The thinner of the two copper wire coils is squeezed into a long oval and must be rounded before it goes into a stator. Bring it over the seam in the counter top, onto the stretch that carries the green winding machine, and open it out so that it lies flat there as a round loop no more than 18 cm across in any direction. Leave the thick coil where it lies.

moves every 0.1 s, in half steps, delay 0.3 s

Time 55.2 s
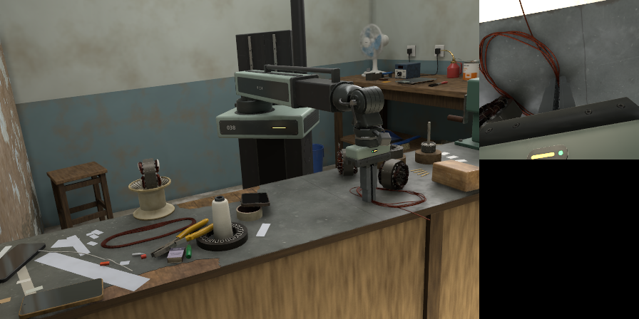C516 R577614519501600498411500455005e567547543

R517500516
R512500512
R507500505
hold
hold
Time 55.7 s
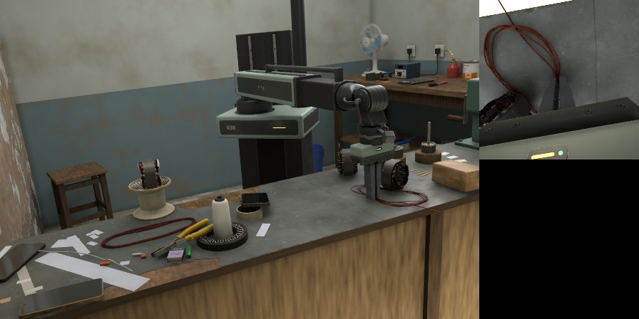C516 R581614522501600498411500455005e570547546

R489500491500498500500
R475500476500496500500
R461500464500494500500
R451500456500494500500
R447500451498492499500
R449500452498488499500
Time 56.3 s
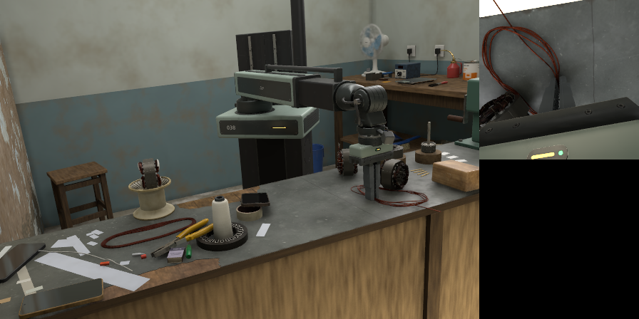C516 R579614520501600498411500454005e569547545

R456500460500480500500
R463500465499474502500
R468500469499470502500
R469500472500472500500
R475500476500476500500
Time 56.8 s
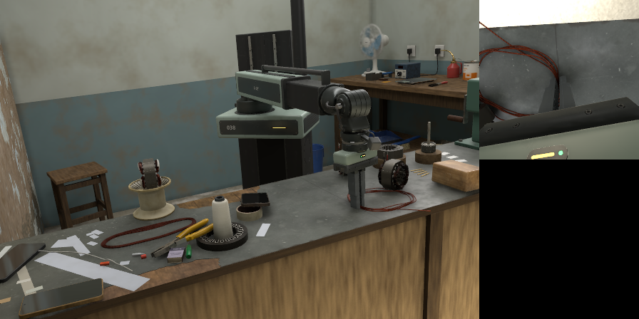C516 R567614510502600498415501447005e558547534

R481500483499484502500
R489500491499492502500
hold
hold
hold
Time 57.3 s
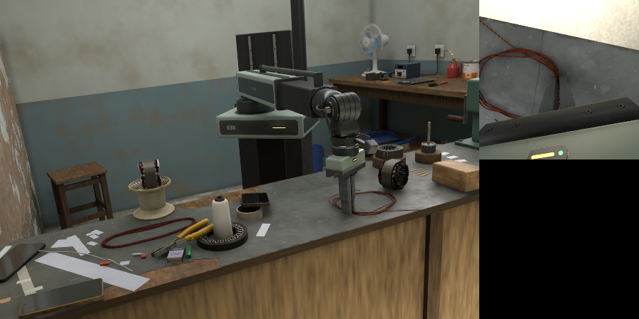C516 R559614502502600499431500427005e552547527

R501500498500494500500
R500500496500486500500
R499500493500478500500
R499500491498472499500
R499500491498470499500
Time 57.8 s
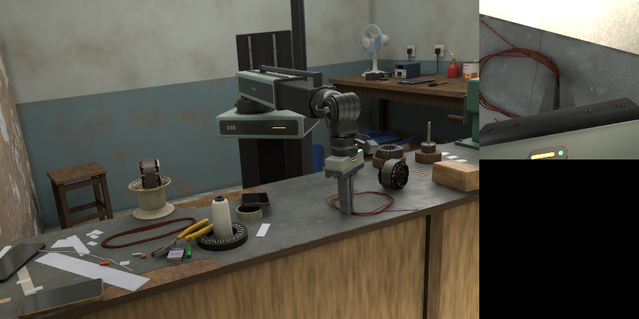C516 R558614501502600498435500424005e551547527

R498500490500472500500
R498500490500472500500
R500500489500470500500
R499500491500470500500
R499500491500470500500
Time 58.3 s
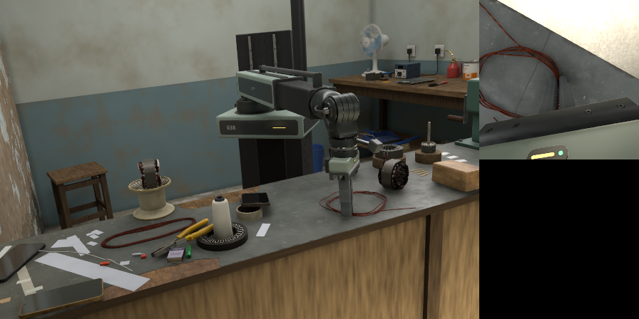C516 R558614499503600498453500412005e551547524

R499500493500470500500
R502500494500470500500
R502500494500470500500
R502500494500470500500
R502500496500472500500
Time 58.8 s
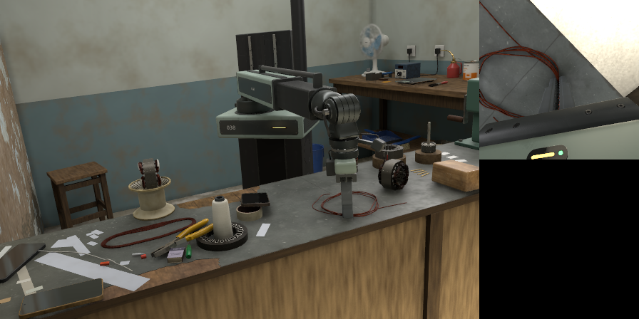C516 R558614497503600499480500402005e550547521

R503500497500472500500
R510500507500476500500
R519500517500484500500
R523500523500492500500
R519500521
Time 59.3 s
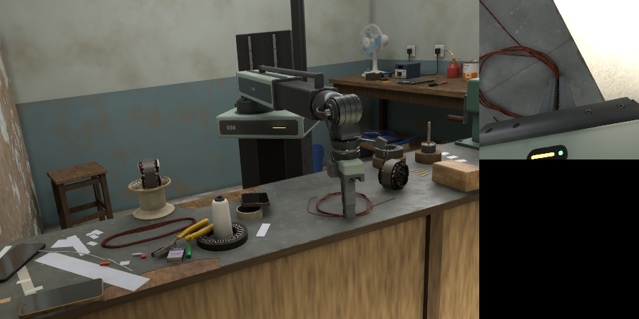C516 R559614496503600500509500400005e551547520

R512500514
R504500506500500500500
hold
hold
R500500506
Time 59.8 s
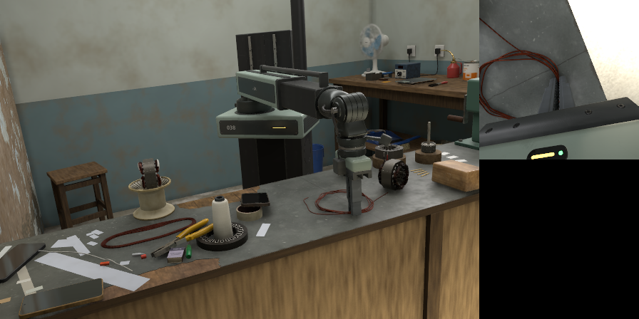C516 R563614500503600500515500401005e555547524

R500500515
R503500523
R508500527
R512500527500508500500
R516500524500516500500
R513500514500520500500
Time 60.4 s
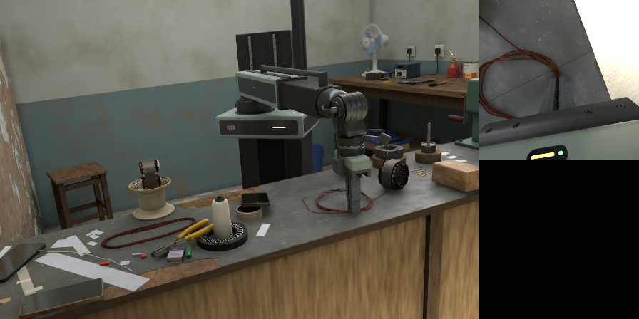C516 R563614503503600500515500401005e555547527

R508500508502524501500
R504500506502526501500
R506500507500528500500
R506500507500528500500
R507500505500528500500
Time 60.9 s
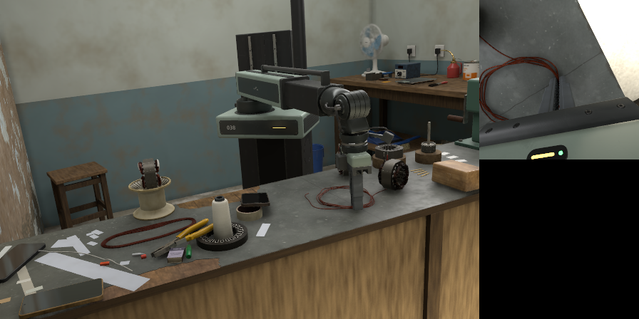C516 R566614508503600500503500400005e558547532

R506500507500528500500
R506500507500526500500
R506500507500526500500
R508500508500528500500
R508500508500528500500
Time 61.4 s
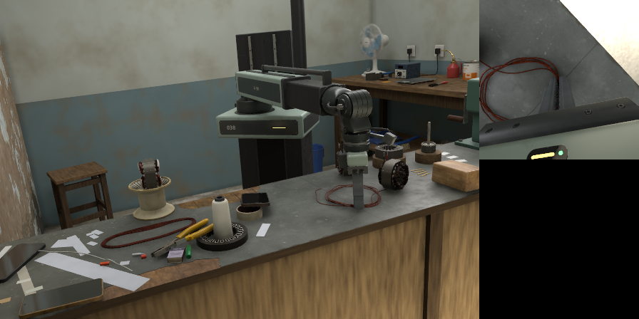C516 R568614510502600499475500403005e559547534

R508500508501526498500
R506500507501520498500
R505500504500514500500
R503500503500508500500
hold
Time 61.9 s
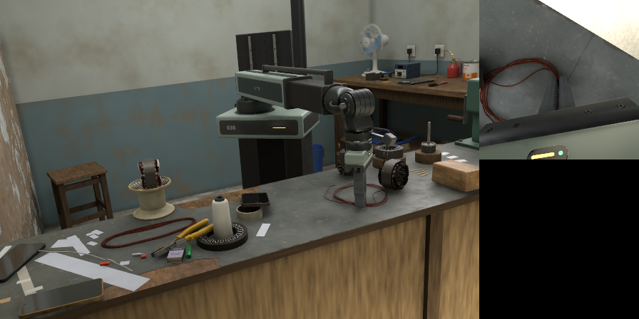C516 R570614511502600499452500413005e561547536

R500500500
hold
hold
R498500499500494500500
R495500496500486500500
R492500492500478500500
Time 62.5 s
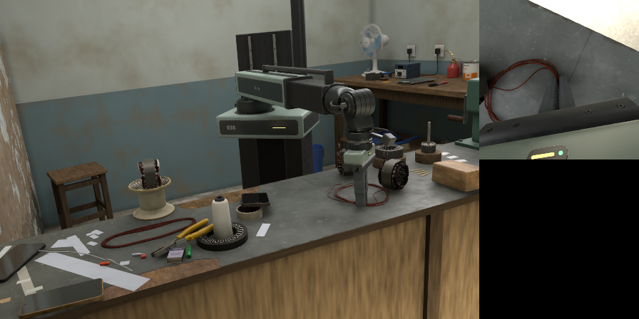C516 R570614512502600499446500416005e561547536

R491500490500474500500
R491500490500470500500
R489500491497470501500
R489500491497470501500
R491500492500470500500
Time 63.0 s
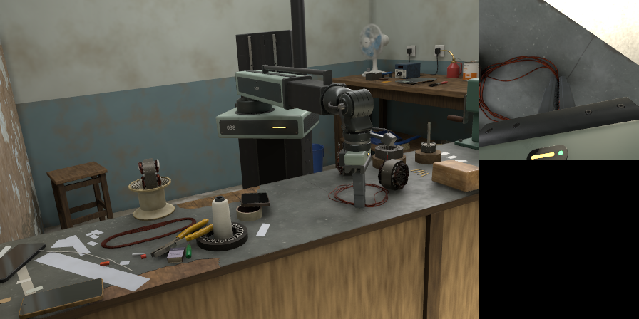C516 R569614511503600499458500409005e560547535

R491500490500470500500
R491500490500470500500
R492500492500476500500
R495500496500482500500
R496500498
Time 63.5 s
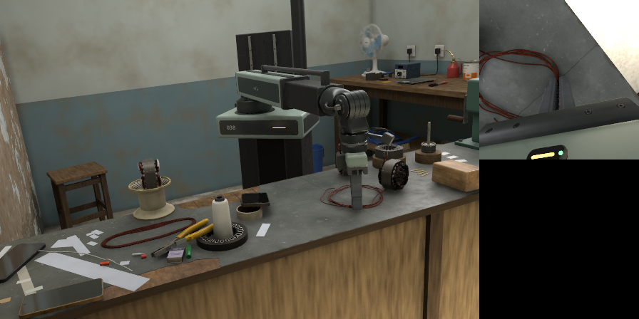C516 R566614508503600499486500401005e558547533

hold
hold
hold
R503500493500498500500
R505500483
R508500475500498500500
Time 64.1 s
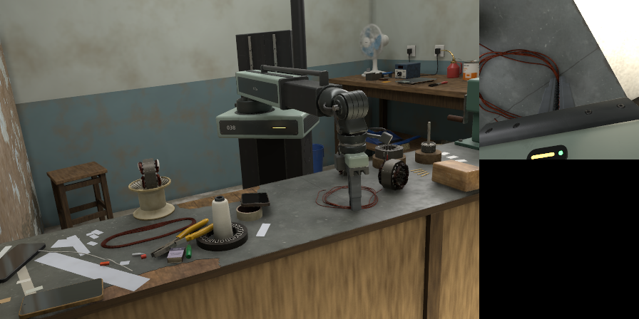C516 R565614507503600500499500400005e556547531

R508500471500496500500
R507500473
R505500478500498500500
R503500488500498500500
hold
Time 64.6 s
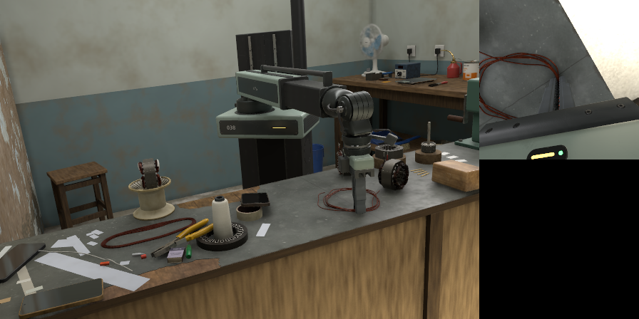C516 R567614502503600500501500400005e558547526

hold
hold
R503500503500504500500
R506500507500506500500
R508500512500508500500
R511500515500512500500
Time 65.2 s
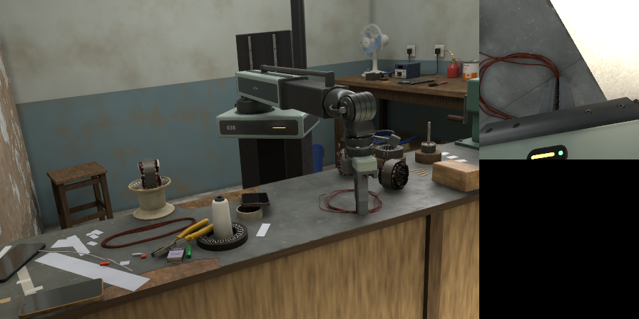C516 R567614499503600500503500400005e559547523

R513500516500516500500
R511500515500518500500
R508500512500518500500
R507500509500520500500
R504500506500520500500
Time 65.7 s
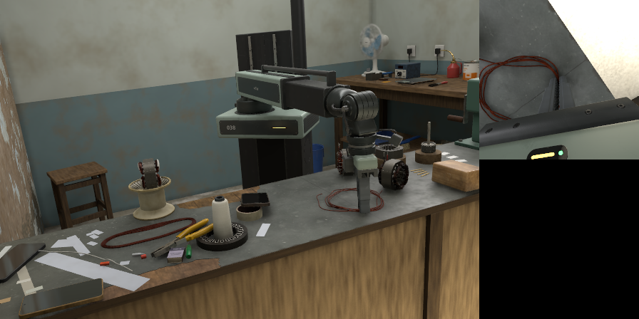C516 R570614502503600500493500400005e561547526

R503500503500520500500
R503500503500522500500
R503500503500522500500
R504500506500522500500
R506500507500522500500
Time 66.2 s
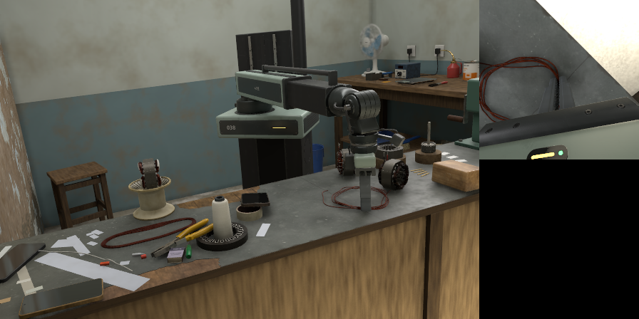C516 R571614505502600499475500403005e562547529

R505500509500520500500
R505500509501520498500
R504500506501516498500
R503500503500512500500
hold
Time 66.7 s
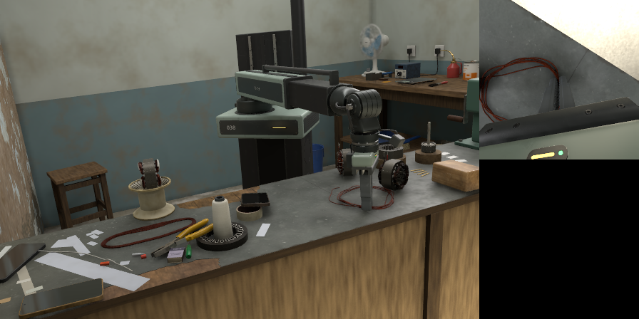C516 R572614506502600499456500410005e563547531

R502500501500502500500
hold
hold
R501500503500504500500
R503500508500510500500
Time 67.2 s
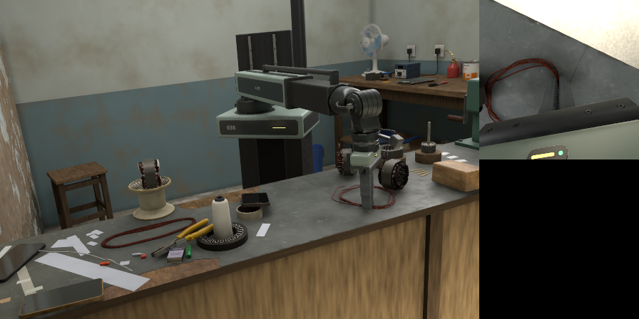C516 R573614507502600499448500415005e564547532

R506500511500516500500
R507500514500518500500
R509500519500520500500
R512500523500518500500
R511500520500516500500
R509500515500512500500
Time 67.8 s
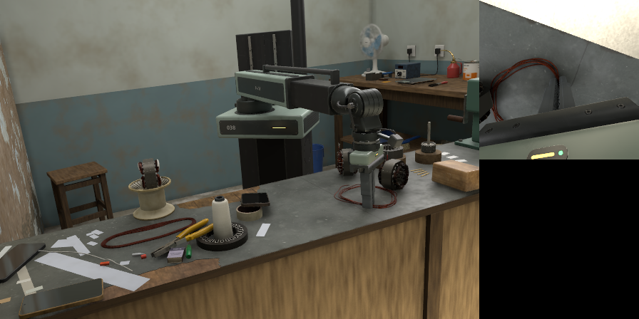C516 R574614509502600498441500420005e565547534

hold
hold
hold
R504500506501504498500
R507500514501508498500
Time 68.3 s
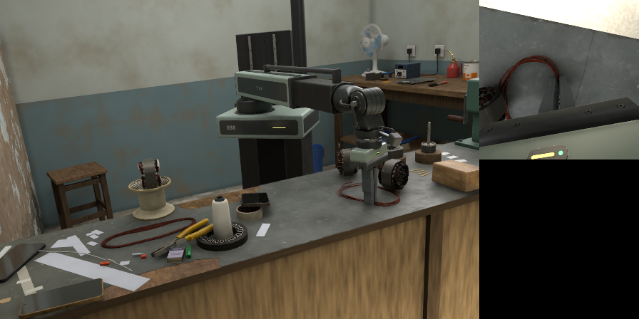C516 R577614513501600498430499429005e567547538

R513500521503512499500
R516500524503516499500
R517500527500516500500
R518500529500512500500
R516500524500508500500
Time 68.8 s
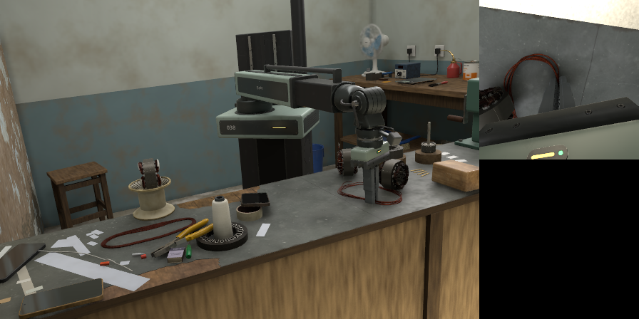C516 R579614517502600499425501434005e568547540

R511500515
R506500507
hold
hold
hold
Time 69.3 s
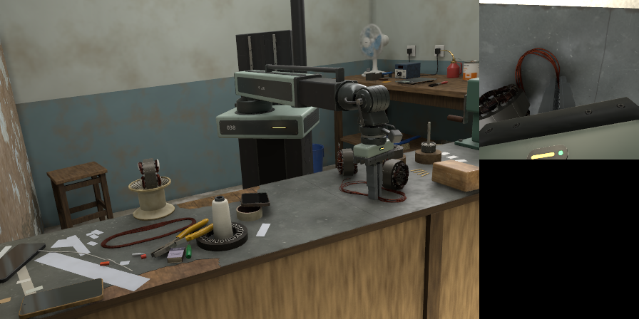C516 R582614522502600498420500440005e571547546

R491500492500502500500
R479500478
R465500464
R458500456500502500500
R452500454500504500500
R450500455500506500500
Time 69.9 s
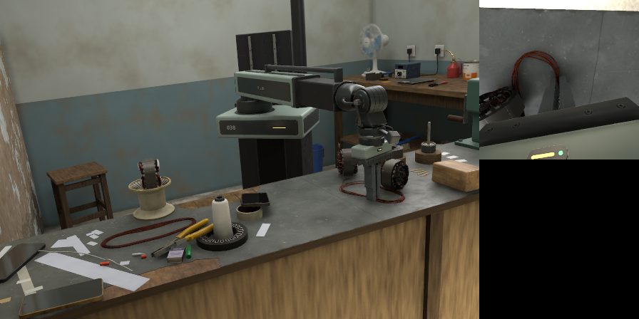C516 R580614520502600498419500441005e570547544

R448500454500508500500
R449500457497510501500
R458500465497508501500
R471500477500506500500
R484500487
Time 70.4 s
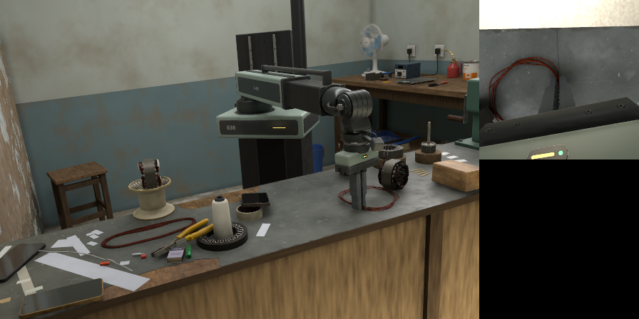C516 R566614507502600499417501445005e559547533

hold
R500500500
hold
R500500500499502502500
R499500502499506502500
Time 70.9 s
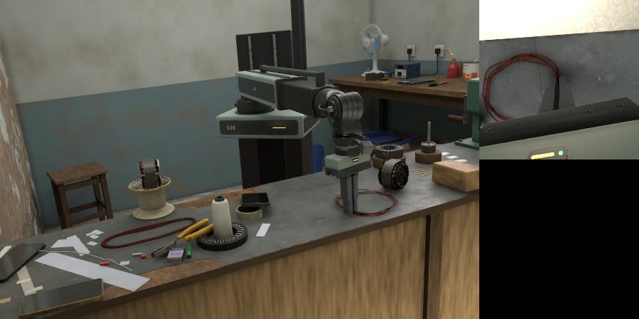C516 R561614503502600498415501448005e553547528

R499500502500512500500
R500500504500520500500
R500500506500526500500
R497500507500528500500
R497500507500530500500
R497500507500528500500
